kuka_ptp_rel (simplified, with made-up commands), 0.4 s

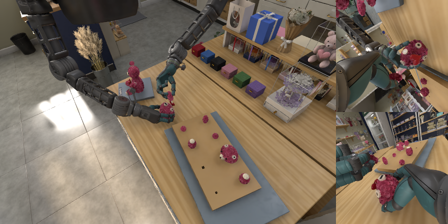R joints 17 4 -56 73 71 -32 2, 364 211 37, -45 68 -58, 83 55 1, 75, tips 16 2 124, 25 91 125, 7 93 125, -10 43 55. L joints -17 78 -49 131 -78 -34 25, 355 240 149, 97 12 -20, -6 96 28, 14, tips 18 -33 126, 24 -67 125, 4 -58 120, -10 -40 66. Torso joints 439. Base. Camera 929 211 729, -63 1 -78, 13 99 -9

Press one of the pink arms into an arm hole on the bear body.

R: GRIP(60.3)
L: PTP_REL {A1 -4.44, A2 -0.15, A3 -6.09, A4 -3.37, A5 -22.40, A6 -1.85, A7 0.79}
L: GRIP(0.0)
